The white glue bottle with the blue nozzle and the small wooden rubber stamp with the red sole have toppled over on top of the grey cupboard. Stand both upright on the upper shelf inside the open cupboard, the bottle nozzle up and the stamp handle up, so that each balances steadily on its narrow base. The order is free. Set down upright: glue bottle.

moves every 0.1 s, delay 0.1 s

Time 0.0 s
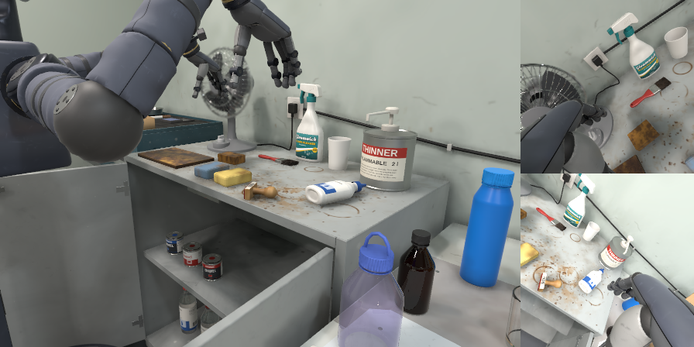C516 R500504410500600500572500569096t515488623i521606624m504606625r487607622l472604602e454514348 L460516535500600500428500431096t515512623i521394624m504394625r487393622l472396602e375492557

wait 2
Ri501500500r500489501l500498501
Ri502500500m501500500r500458494l502476507
Ri502500500m502500500r502437467l506446496
Rm502500500r503450448l507439468
Rr502477457l505462455
Rl501489465
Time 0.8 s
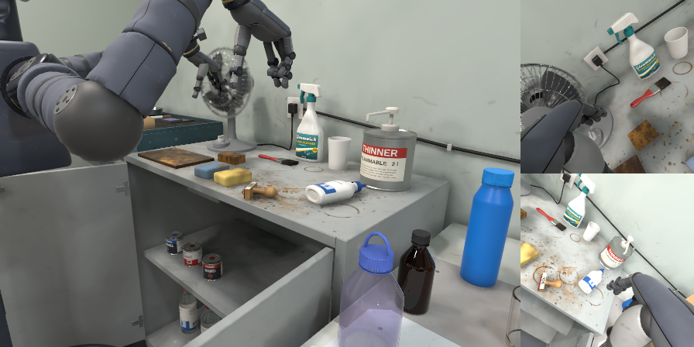C516 R500504410500600500572500569096t515488623i523606624m506606625r490540581l478541586e454514348 L460516535500600500428500431096t515512623i521394624m504394625r487393622l472396602e375492557

Rl500500486
Rt500501500i500498501m500499500r500501495l500501494
R498507500502500500500t500509501i500488501m500491500
R494518499504499500500t500511501i500486501m500488500
R492530497508498501500t500514501i501489500m500488500
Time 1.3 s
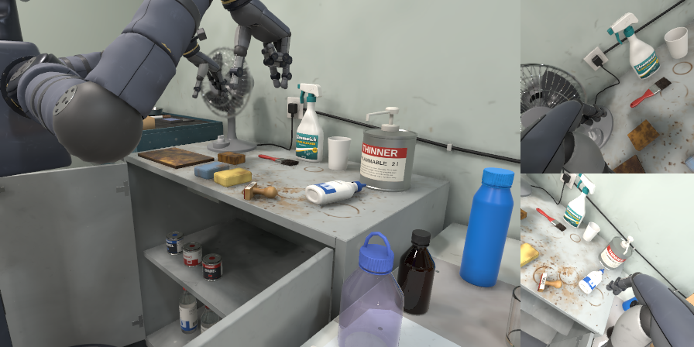C516 R499506410500600502572499569091t515493624i523597626m506601625r490540567l478539560e451517347 L460516535500600500428500431096t515512623i521394624m504394625r487393622l472396602e375492557

R490537496514498502500t500512500i501490500m500488500
R490539496517497501500t500513500i500489500m500488500
R491539498518496501500t500506500i500490500m500488500e458540491
R493539501518495501500t500506500i500496500m500495500e460537496
R495541503517494501500t500504500i500498500m500496500e465537502
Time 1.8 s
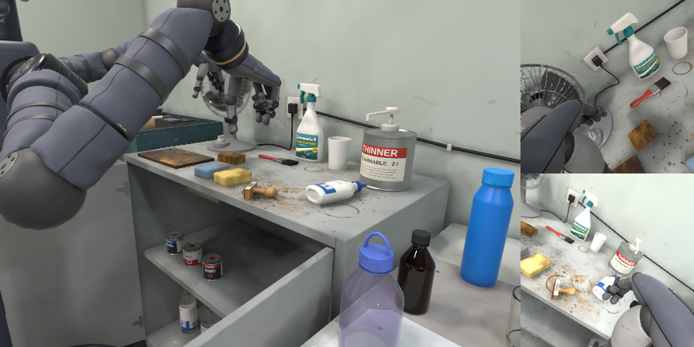C516 R494526409497596529568481571056t515510624i524581626m506582625r490540566l478539560e430538341 L460516535500600500428500431096t515512623i521394624m504394625r487393622l472396602e375492557

R498543509515492501500t500504500e474533506
R503545516512490501500t500505500i500496500m500496500r500500499l501500499e487525509
R509541526507488501500t500499500i500499500m500499500e505512509
R514534535501487501500t499500500e525496507
R518525539494487502500t500499500
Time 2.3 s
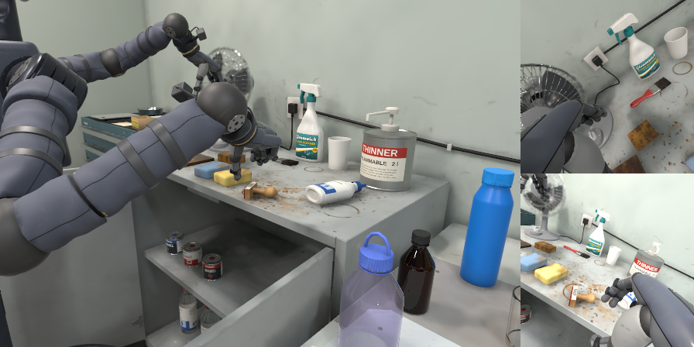C516 R496549419487587547555467577049t515514624i524578626m506578625r490540566l479539559e429548345 L460516535500600500428500431096t515512623i521394624m504394625r487393622l472396602e375492557

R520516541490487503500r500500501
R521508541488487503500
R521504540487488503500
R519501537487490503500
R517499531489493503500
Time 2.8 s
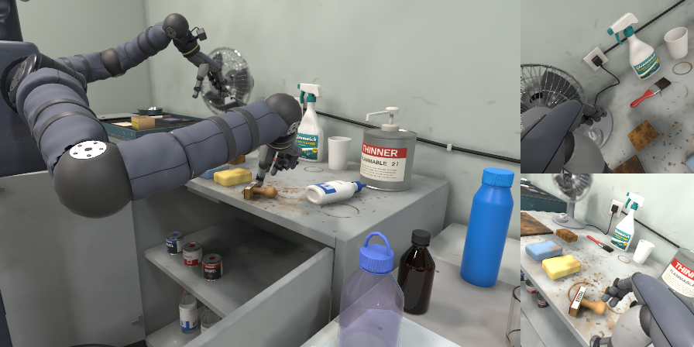C516 R506556441472593524535486593050t515514624i524579626m506579625r490540566l479539559e459519353 L460516535500600500428500431096t515512623i521394624m504394625r487393622l472396602e375492557

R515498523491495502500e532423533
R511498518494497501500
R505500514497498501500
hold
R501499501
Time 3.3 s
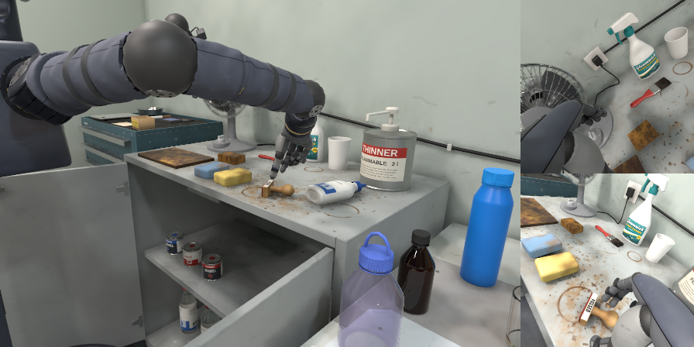C516 R512556450467594510528499596050t515514624i524579626m506579625r490540566l479539559e469495366 L460517535500600500428500431096t515512623i521394624m504394625r487393622l472396602e375492557

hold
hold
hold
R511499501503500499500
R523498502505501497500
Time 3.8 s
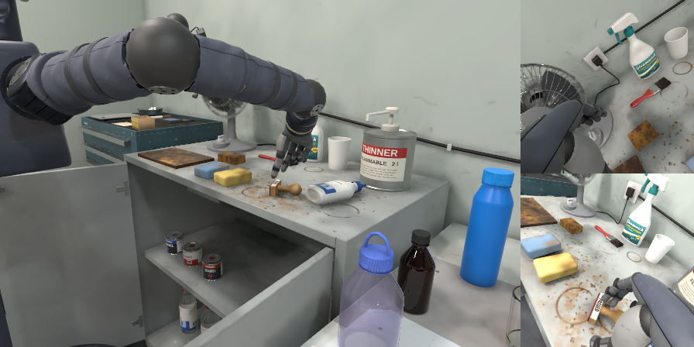C516 R512556450468594511528498596050t515514624i524579626m506579625r490540566l479539559e470495367 L460516535500600500428500431096t515512623i521394624m504394625r487393622l472396602e375492557

R528499507502501497500
R527499513498500497500
R521500515496499497500
R514500512496500498500
R507499505497500499500
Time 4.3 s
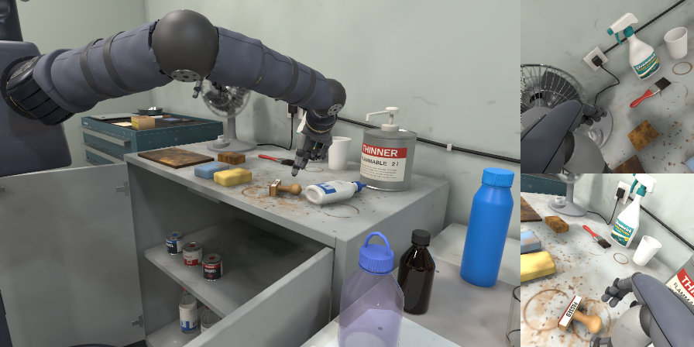C516 R526556456473596511528497596050t515514624i524579626m506579625r490540566l479539559e476490380 L460517535500600500428500431096t515512623i521394624m504394625r487393622l472396602e375492557

L499499499
hold
R499500500
R499501501
R498506501
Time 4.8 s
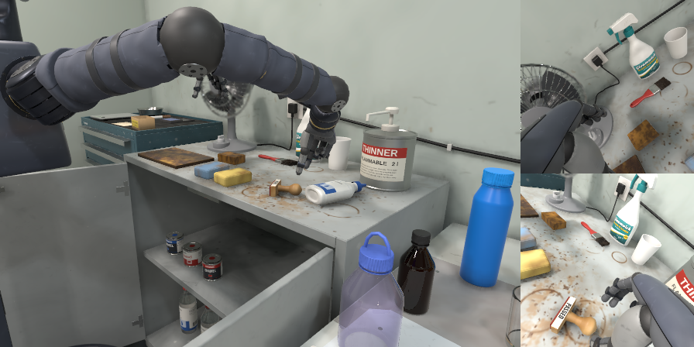C516 R527556456473596509528499596050t515514624i524579626m506579625r490540566l479539559e476490381 L460516535500600500428500431096t515512623i521394624m504394625r487393622l472396602e375492557

R496513500
R494519500
R494523501501501500500
R494521502
R494518502500500500500t500504500i500496500m500496500
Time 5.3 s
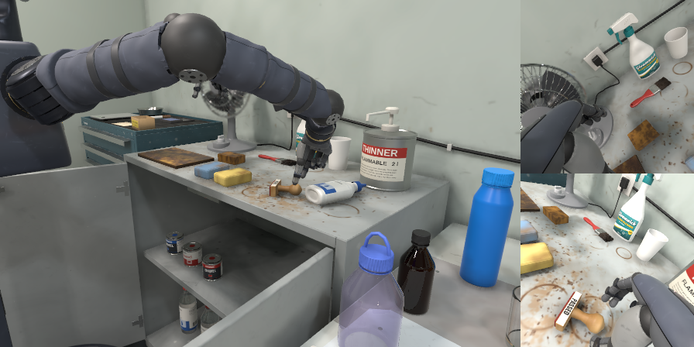C516 R524565457473596510529498596050t515514624i524579626m506579625r490540566l479539559e477493380 L460516535500600500428500431096t515512623i521394624m504394625r487393622l472396602e375492557

R496513502t500505500i500497500m500497500r500500499
R498508501t500503500i500497500m500497500
R498504500t500506499i500496499m500497499
R499501500t500501500i500499500m500499500
hold
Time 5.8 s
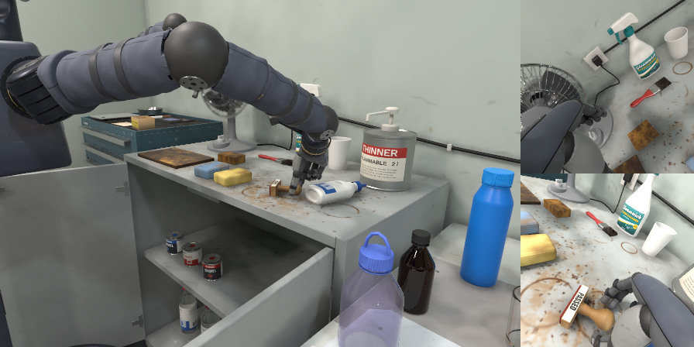C516 R523570457473596510529498596039t515520624i524574625m506574625r490540566l479539559e477495380 L460516535500600500428500431096t515512623i521394624m504394625r487393622l472396602e375492557

Rt500502500i500496500m500497500
Rt500504500i500494500m500495500
Rt500504500
Rt500504500i500495500m500495500
Rt500504500i500495500m500495500
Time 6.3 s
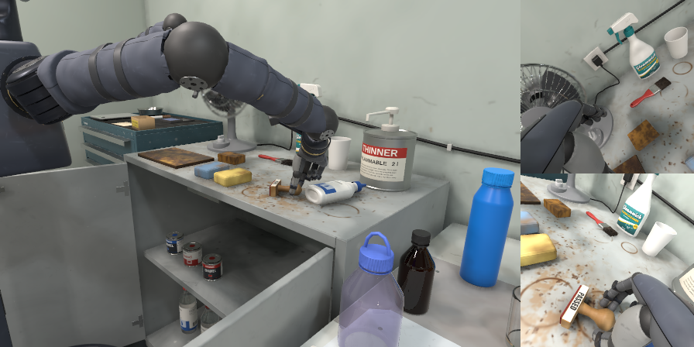C516 R523570457473596510529498596030t515524624i524568626m506569625r490540566l479539559e477495380 L460516535500600500428500431096t515512623i521394624m504394625r487393622l472396602e375492557

Rt500504500i500494500m500495500
Rt500499500i500495500m501500500
Ri500494500
Rt500505499i500498499m500497499
Rt501515497i499496498m499493498r500501498l500500498
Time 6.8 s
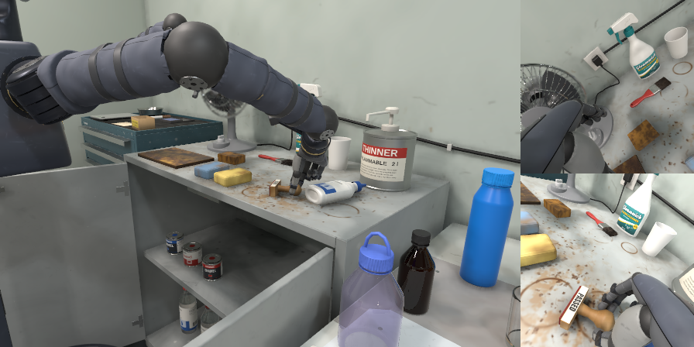C516 R523570457473596510529498596025t515524624i524561626m507567625r490540566l479539559e477495380 L460516535500600500428500431096t515512623i521394624m504394625r487393622l472396602e375492557

R500499500r500500497
R500493500t501514497i499496499m500493498r500500497l501500497
R500484500i499495499m500492497r500500497
R499473500t500514497i499494499m500490497r500500497l501501498
R499467500t500514496r500500497l500500498
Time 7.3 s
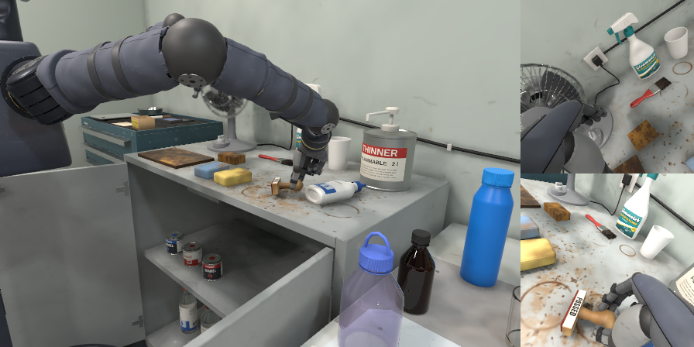C516 R523563457473596510529498596020t516528624i523560625m506567625r490540561l479539556e476492379 L460516535500600500428500431096t515512623i521394624m504394625r487393622l472396602e375492557

R499477500r500500497l500500498
hold
Rm500490496r500501497l500501498
R501500500
R499499499
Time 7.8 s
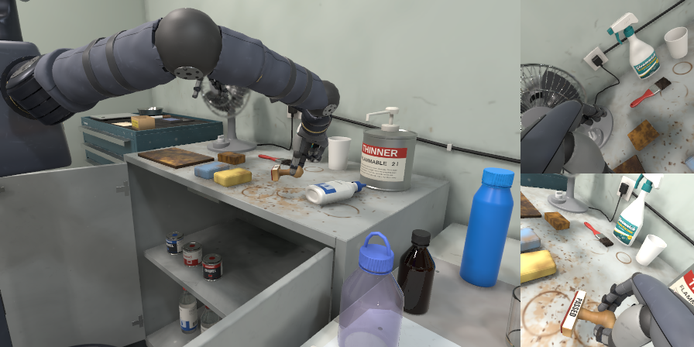C516 R523558457473596510529498596020t516528624i523560625m506566626r490541557l479540552e475491378 L460516535500600500428500431096t515512623i521394624m504394625r487393622l472396602e375492557

R490498492r500501499l500501499
R480498484
R469499476500499498500
R462500471500497496500t500517495i499494498m499488496r499501499l500501499
R459503472500496495500t500519494i499493497m499487495e467573453
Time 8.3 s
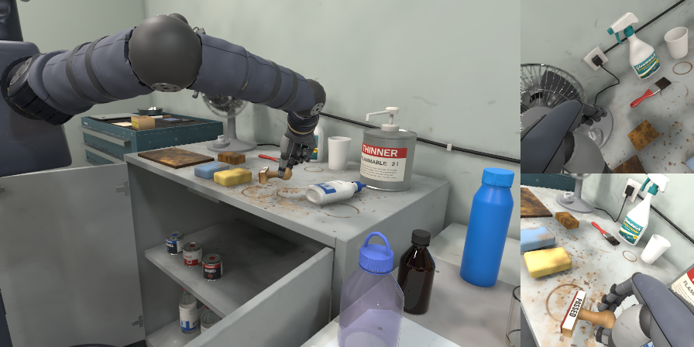C516 R511557447476597509527497596019t515528624i523560625m506566626r490542556l478541551e466500361 L460516535500600500428500431096t515512623i521394624m504394625r487393622l472396602e375492557

R461506474499496493500t500520493r499501499e464585466
R462510473499496491500e459577477
R461515471499495490500r500501500e454562482 L500500501
R460521472499495490500
R461528474499495489500
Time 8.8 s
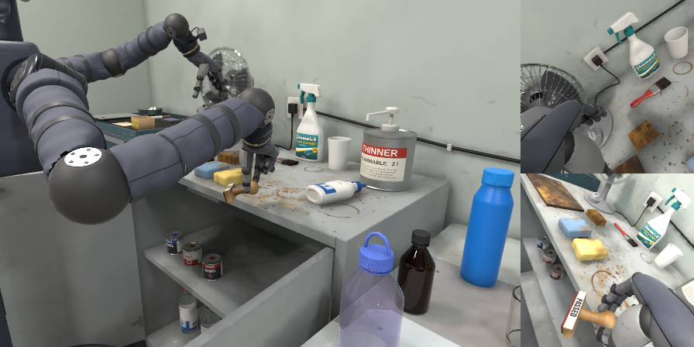C516 R490564433493599508519493598018t515529624i524559624m505566626r490543556l478542551e442539348 L460516535500600500428500431096t515512623i521394624m504394625r487393622l472396602e375492557

R466536481500494488500
R471542489500494487500
R476546497500494486500
R481549504501495486500t500513497i499498500m501489496
R486550510501495485500t500514496i499497499m500489495
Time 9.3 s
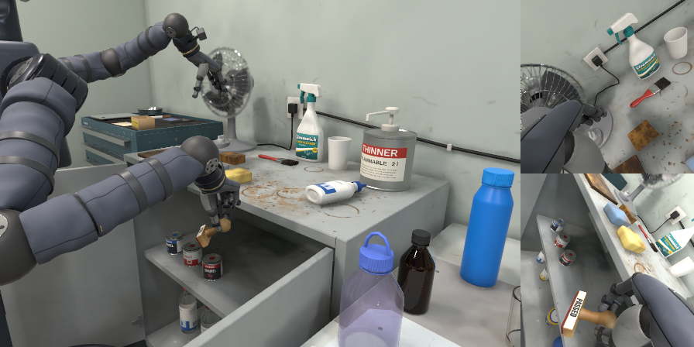C516 R476587429517598510506489599019t515529624i523559625m506566626r490543556l478542551e414555346 L460516535500600500428500431096t515512623i521394624m504394625r487393622l472396602e375492557

R490550514501496484500t500516496i499496499m500488495
R493549518502496483500t501519494i499495498m500487494
R496547522502497482500t501520493i499495498
R498546524502498482500e482518517
R499545526502498482500t501520494e488518519
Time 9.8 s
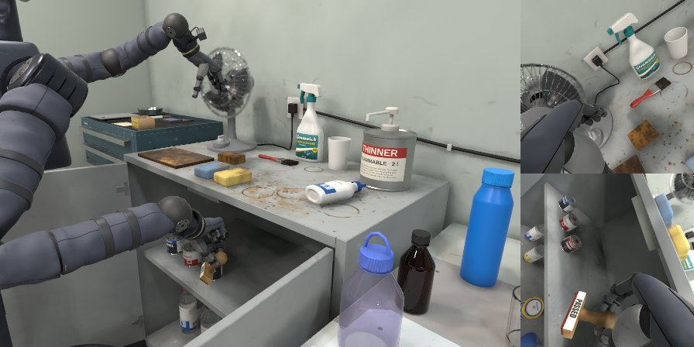C516 R474614439547587514496486599019t515529624i523559624m507566625r490543556l478542551e399566354 L460516535500600500428500431096t515512623i521394624m504394625r487393622l472396602e375492557

R500544528502498482500e490521523
R502542531502498483500e494522526
R504541533502499483500
R505539535502500483500
R506538536502500483500
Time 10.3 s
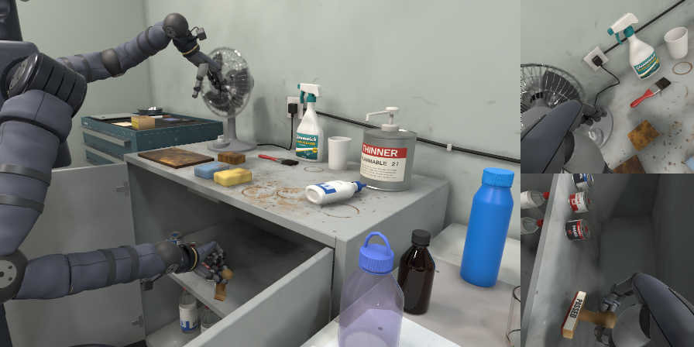C516 R476636457573566518489486598019t515529624i523559624m507566625r490543556l478542551e398578368 L460516535500600500428500431096t515512623i521394624m504394625r487393622l472396602e375492557

R507536537501500483500
R509535538501500485500
R510534539501500486500
R511532535501500489500m499486494
R510528529500500492500
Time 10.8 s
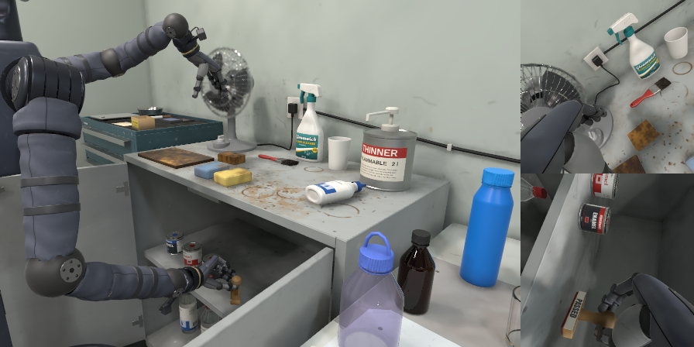C516 R482655478588543519485487598019t515529624i523559624m507566625r490543556l478542551e411587390 L460516535500600500428500431096t515512623i521394624m504394625r487393622l472396602e375492557

R509524520500500495500
R507520513
R506515507
R502511503t501516495i500497500m499487495
R500508500t501513496i500499500m499489495
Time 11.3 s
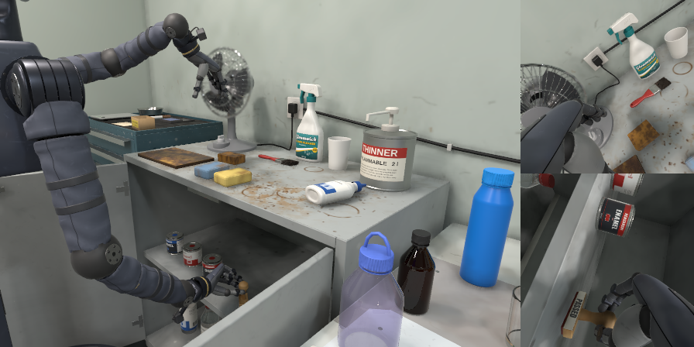C516 R485664485590539519484488598019t515529624i523559625m507566625r490543556l478542551e419589404 L460516535500600500428500431096t515512623i521394624m504394625r487393622l472396602e375492557

R500506499
R500504500
hold
hold
R500500499
Rt500506499i500499500m500495499
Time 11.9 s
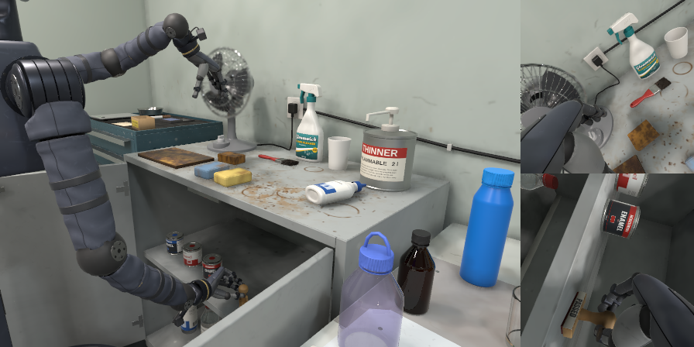C516 R485666485590540519484488598019t515528624i524559625m507566625r490543556l478542551e420589406 L460516535500600500428500431096t515512623i521394624m504394625r487393622l472396602e375492557

Rt500499500i500501500m500500501
Rt500498500i500502500m500502500
Rt500497500i500503500m500503499
Rt500497500i500504500m500504499
Rt500494500i500511500m500506500r500498502l500499502
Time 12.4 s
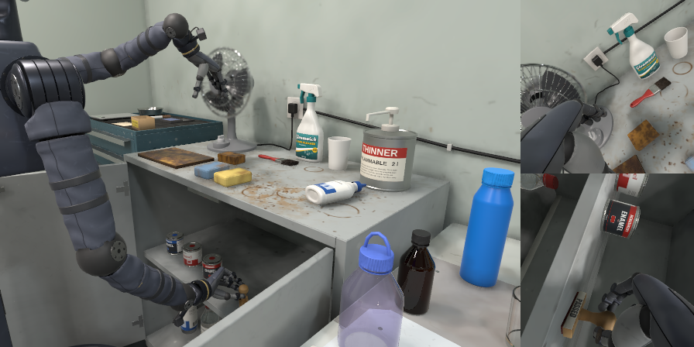C516 R485666485590540519484488598026t515525624i524562625m507570625r490543556l478542551e420589406 L460516535500600500428500431096t515512623i521394624m504394625r487393622l472396602e375492557

Rt500496500m500503500r500497504l500499503
Rt500497500r500498507l501498506
Ri500503500l501499504
Rr500500503
R496498499t500496500i500505500m500504500r500500502l500500502
